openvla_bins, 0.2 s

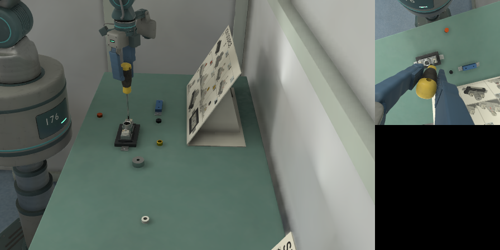R -190 -163 1326, -3 85 52, 54 -43 72, 31. Camera 1601, 3 -85 -53

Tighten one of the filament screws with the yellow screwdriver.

131 129 127 127 173 156 0
